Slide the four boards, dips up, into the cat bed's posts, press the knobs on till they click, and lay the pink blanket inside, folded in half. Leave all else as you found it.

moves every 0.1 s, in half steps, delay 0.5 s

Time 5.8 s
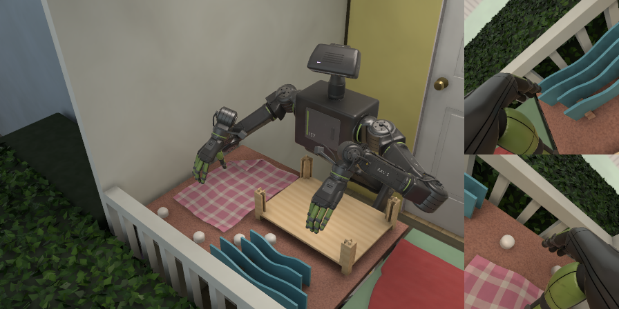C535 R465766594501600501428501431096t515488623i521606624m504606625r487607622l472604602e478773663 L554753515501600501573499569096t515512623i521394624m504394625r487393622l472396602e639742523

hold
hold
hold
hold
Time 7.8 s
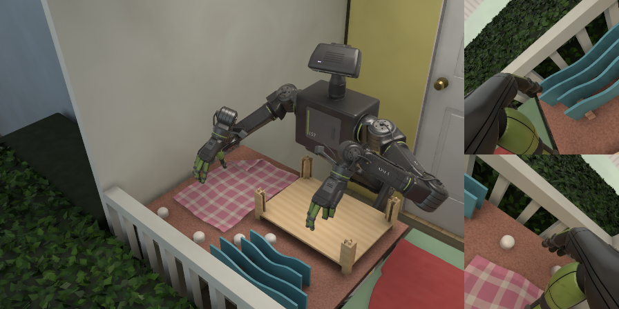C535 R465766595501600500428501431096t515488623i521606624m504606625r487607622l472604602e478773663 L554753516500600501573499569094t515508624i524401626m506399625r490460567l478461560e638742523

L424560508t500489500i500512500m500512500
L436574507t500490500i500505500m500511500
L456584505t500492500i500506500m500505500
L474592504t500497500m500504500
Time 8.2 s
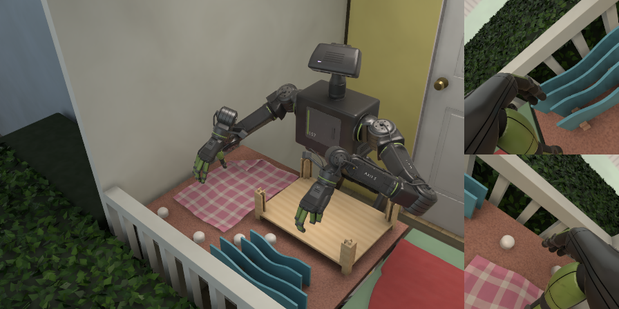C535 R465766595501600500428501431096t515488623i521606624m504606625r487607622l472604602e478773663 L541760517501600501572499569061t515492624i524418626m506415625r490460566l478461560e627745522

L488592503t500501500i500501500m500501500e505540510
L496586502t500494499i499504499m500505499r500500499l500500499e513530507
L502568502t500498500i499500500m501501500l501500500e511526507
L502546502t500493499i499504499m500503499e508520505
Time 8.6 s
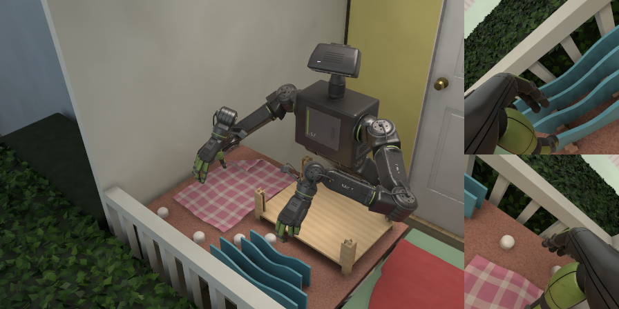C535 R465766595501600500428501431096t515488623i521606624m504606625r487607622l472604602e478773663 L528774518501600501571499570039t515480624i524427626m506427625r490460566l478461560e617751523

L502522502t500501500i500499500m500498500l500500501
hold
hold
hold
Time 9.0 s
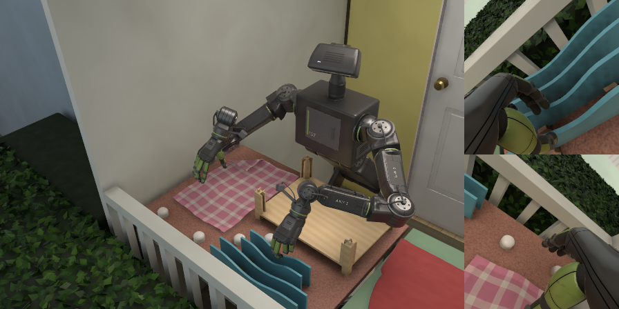C535 R465766595501600500428501431096t515488623i521606624m504606625r487607622l472604602e478773663 L525794518500600501571499571029t515475624i523431625m506431625r490460566l479461559e618760525

Lr500500501
hold
hold
L502496502
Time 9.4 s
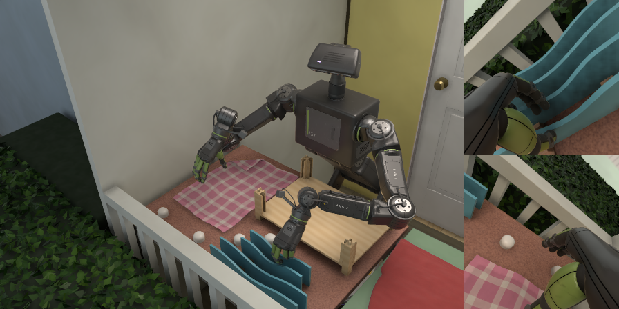C535 R465766595501600500428501431096t515488623i521606624m504606625r487607622l472604602e478773663 L525798518500600501571499571032t515476624i523430625m506429625r490460566l478461560e619761526

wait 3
L502508504498498500500t500496500i500504500m500504500
L504520506
L504532506i500504500m500504500
L506544506t500497500i500504500m500503500
L504548502t500497500i500504500m500503500
L500528500i500504500m500503500
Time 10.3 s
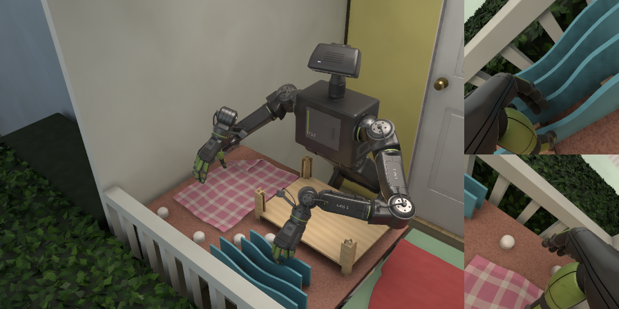C535 R465766595501600500428501431096t515488623i521606624m504606625r487607622l472604602e478773663 L526798518500600500570500571030t515476624i523431625m506430625r490460566l478461560e619762526

L502520498t500497500i500504500m500502501
L502516498t500497500i500504500m500502501
L502516498504500496500t500497500i500504500m500503501r500500501
Lt500501500i500504500m500504500
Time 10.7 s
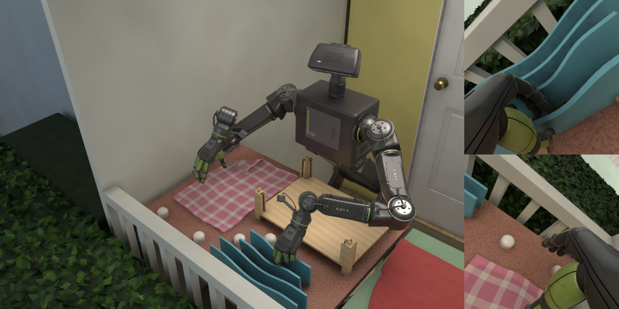C535 R465766595501600500428501431096t515488623i521606624m504606625r487607622l472604602e478773663 L526805519499600499570501571019t515471624i523437625m506439624r490460566l478461560e620765527

Li500504500m500504501
Li500505500m500504500
Li500505500m500504500
Lt500498500i500502500m500501500
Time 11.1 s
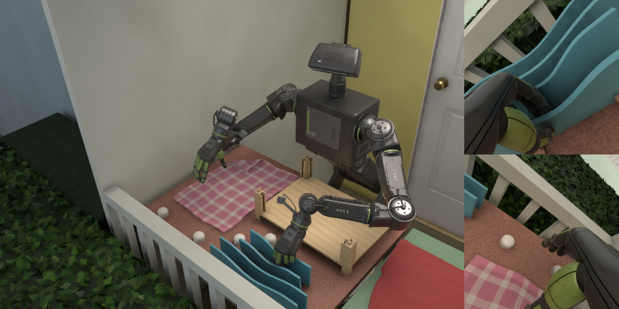C535 R465766595501600500428501431096t515488623i521606624m504606625r487607622l472604602e478773663 L526806519499600498570502571012t515469624i523441625m506443625r490460565l478461560e620765527

Lt500493499i500501499m500501499r500500502l501500499
Lt501488497i499502498m500503498r500499500l501500497
Lt501483495i499505498m500506497r499499498
Li499504498r499499498l501500497
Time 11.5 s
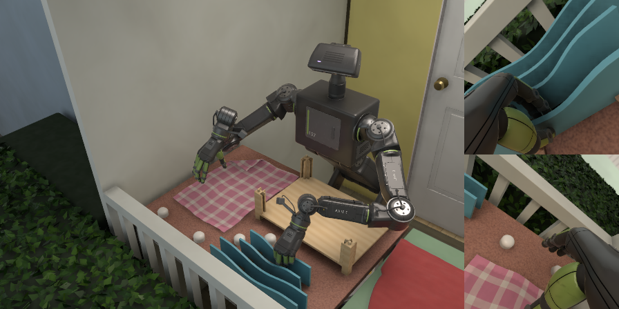C535 R465766595501600500428501431096t515488623i521606624m504606625r487607622l472604602e478773663 L526806519500600498570501571009t515471624i523447626m506448625r490460563l478461560e619765527

Lt501484495i499505498r500499498l501500497
Lm499505498r500499498
L504504500i499504499r500499498l500500498
L504488502r500499498l500500498
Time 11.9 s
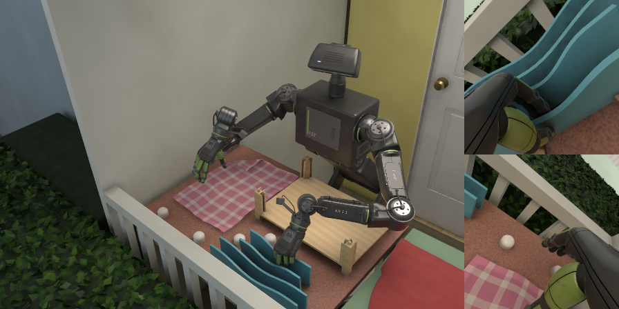C535 R465766595501600500428501431096t515488623i521606624m504606625r487607622l472604602e478773663 L526806519501600499570500571005t515469624i523449624m506449624r490459561l479461558e619765527

L504466502m499506497r500500498l500499498
L500430500t501488497i499504498m499506497r500500498l500499498
L500402502t501490497m500505497
L500386502t501488497l500499499
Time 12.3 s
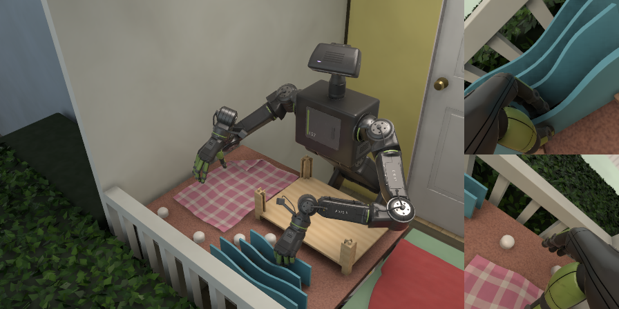C535 R465766595501600500428501431096t515488623i521606624m504606625r487607622l472604602e478773663 L526807519501600500570500571004t515468624i523449624m506449624r490457559l479461555e620765527

L502382504t501487496i499506498m500506497l500499499e481450487
L514386505t500486496e491444487
L527396508l500499499
L537426509502514500500
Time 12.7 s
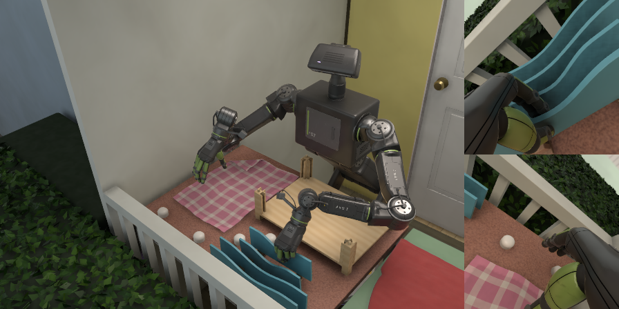C535 R465766595501600500428501431096t515488623i521606624m504606625r487607622l472604602e478773663 L526795519501600500570500571004t515468624i523448625m506449625r490457556l479460552e618761525

L541456511502528500500
L545478511502536500500
L549486510502540500500
L555490512504540500500
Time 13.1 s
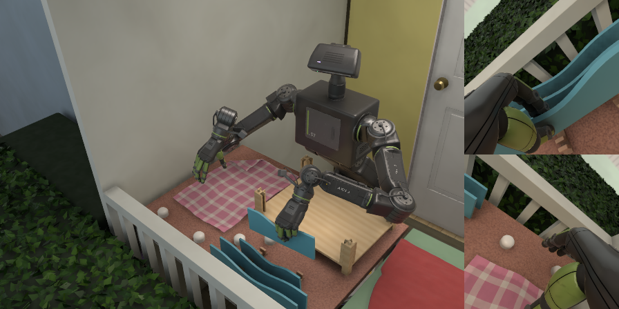C535 R465766595501600500428501431096t515488623i521606624m504606625r487607622l472604602e478774663 L529771520501600499570500571004t516467624i523448625m507449625r490457556l478459551e617750523

L561494513504538500500
L563496515502538502500
L566498517502540502500
L565496515502540500500
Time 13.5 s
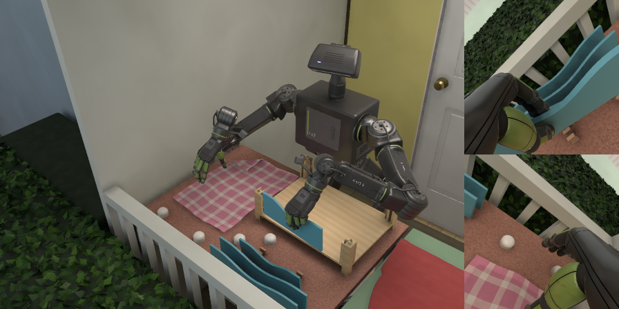C535 R465766595501600500428501431096t515488623i521606624m504606625r487607622l472604602e478773663 L539765522501600500586499551004t516467624i523448625m507449625r490457556l478459551e628748523

L563496515502538500500
L563496515504538500500
L563496515504540498500
L563496515502540498500
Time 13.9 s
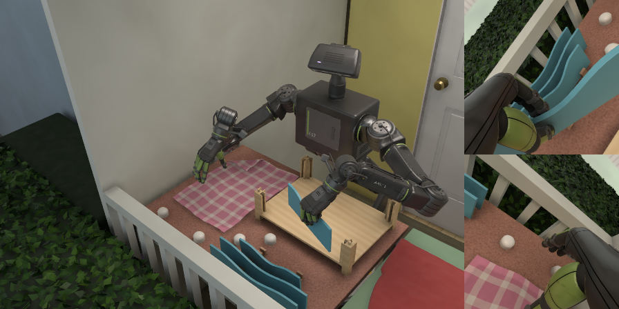C535 R465766595501600500428501431096t515488623i521606624m504606625r487607622l472604602e478774663 L550764524500600502596499528004t516467624i523448625m507449625r490457556l478459551e640748524

L564496517502540500500
L562496517502538500500
L563496515502538500500i499507497
L563496515502540500500
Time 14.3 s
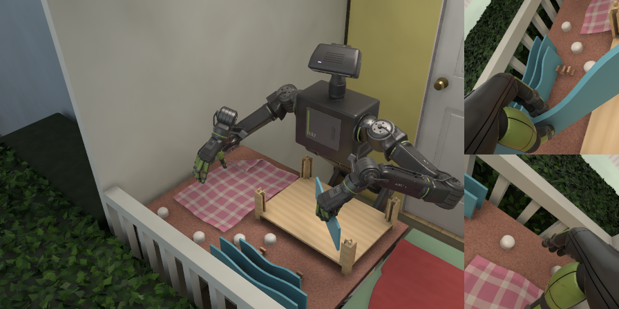C535 R465766595501600500428501431096t515488623i521606624m504606625r487607622l472604602e478774663 L566764528501600504600499496004t516467624i523448625m507449625r490457556l478459551e658744530

L564496517502540498500
L564498517502538498500
L562498517502538500500
L555496516502538500500
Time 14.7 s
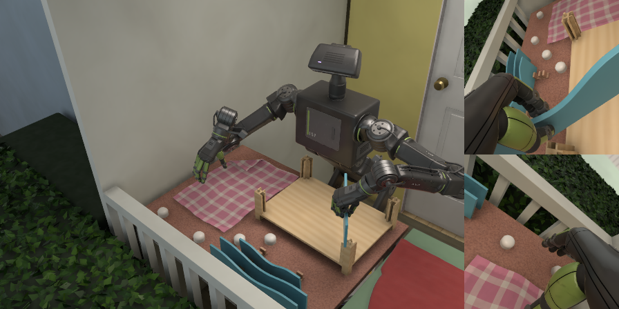C535 R465766595501600500428501431096t515488623i521606624m504606625r487607622l472604602e478773663 L579764531502600504595499467004t516467624i523448625m507449625r490457556l478459551e668739536

L547498512502534498500
L533512509502522498500
L521522506
L508516505500502498500
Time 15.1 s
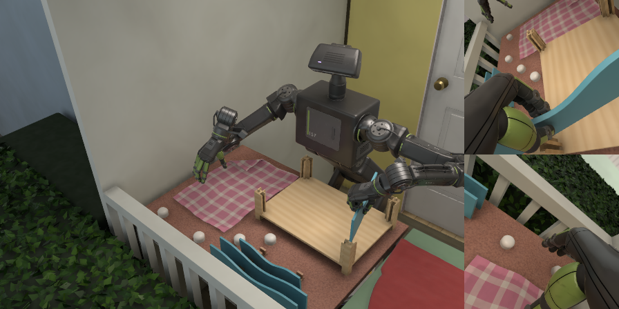C535 R465766595501600500428501431096t515488623i521606624m504606625r487607622l472604602e478773663 L593764534503600505581500442004t516468624i524449625m507449625r490457556l478459551e676733542

hold
hold
L500496502
hold
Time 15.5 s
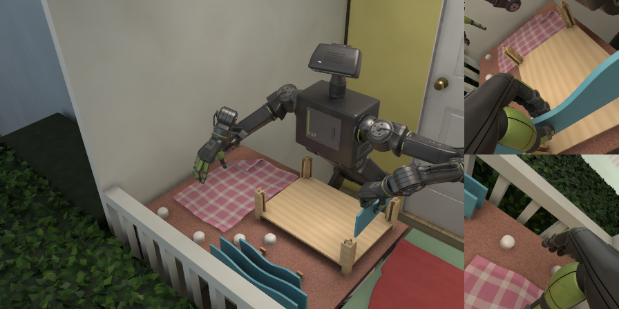C535 R465766595501600500428501431096t515488623i521606624m504606625r487607622l472604602e478773663 L600765536504600505570501429004t516468624i524449625m507449625r490457556l478459551e678731544

L498500506502502498500
L497504512502504498500
L495508514502504498500
L495508512502504498500
L497510508
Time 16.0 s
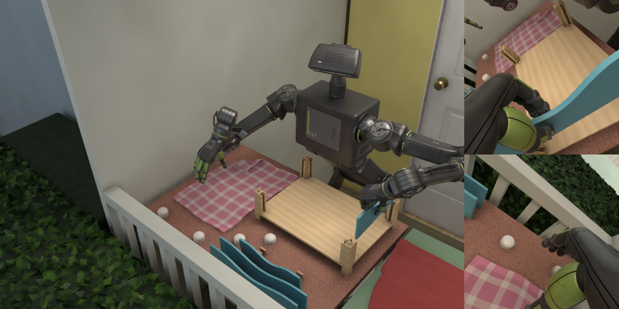C535 R465766595501600500428501431096t515488623i521606624m504606625r487607622l472604602e478773663 L601767536505600505570500429004t516468624i524449625m507449625r490457556l478459551e679730545

L498512506
L500512504
L500512502
L498512500
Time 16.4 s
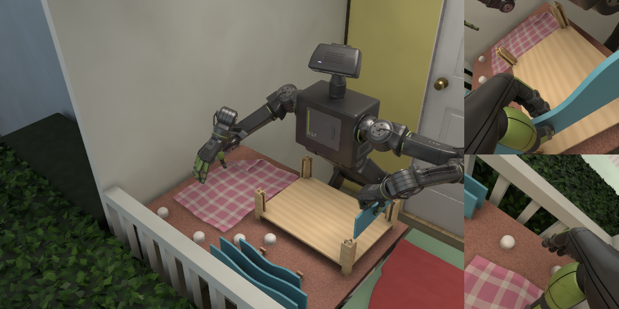C535 R465766595501600500428501431096t515488623i521606624m504606625r487607622l472604602e478773663 L600769538507600507568500427004t516468624i524449625m507449625r490457556l478459551e677732544

L498510500
L498508500498500500500
L498506502496500502500
L500508506494500504500
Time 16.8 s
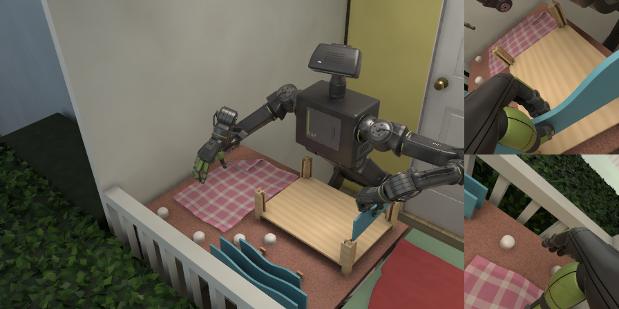C535 R465766595501600500428501431096t515488623i521606624m504606625r487607622l472604602e478773663 L600772538507600507568500426004t516468624i524449625m507449625r490457556l478459551e678732544

L505510508494500506500
L504514506496500504500t502486496i498507497
L502514504
hold
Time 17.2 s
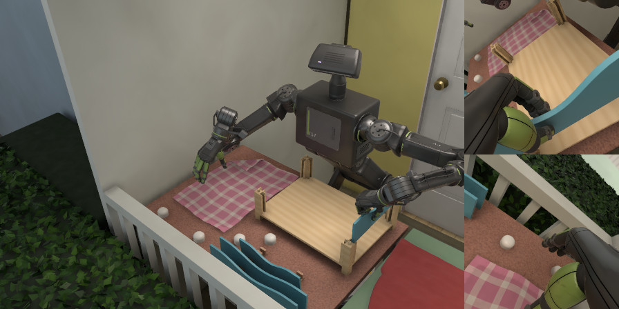C535 R465766595501600500428501431096t515488623i521606624m504606625r487607622l472604602e478773663 L599775537506600506568500426004t516468624i524449625m507449625r490457556l478459551e678731544

hold
hold
hold
hold
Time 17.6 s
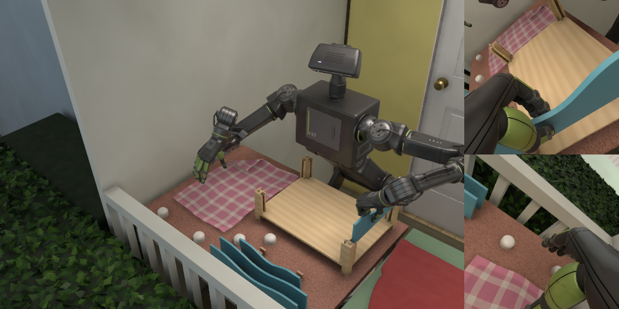C535 R465766595501600500428501431096t515488623i521606624m504606625r487607622l472604602e478773663 L600778538503600503568500426004t516468624i524449625m507449625r490457556l478459551e680729547

L498498504
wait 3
L500508504
L500522502
L500536502
